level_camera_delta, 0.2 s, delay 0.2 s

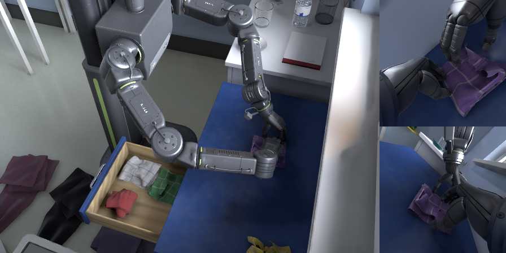R 240 1073 764, 13 95 28, 38 -31 87, 55, tips 12 5 104, 18 73 105, 3 73 105, -10 73 102, -23 75 92. L 270 1094 841, -6 99 -12, -91 0 42, 29, tips 13 -18 105, 18 -60 105, 3 -60 105, -11 -60 102, -23 -62 92. Base. Camera 1217, -2 77 64, 100 3 0

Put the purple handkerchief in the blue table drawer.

R501498504483499508499t500500500i500500501m500500500r500500500l500500500 L500502500500500500499t500499500m500499501r500500500l500500500 B500500500
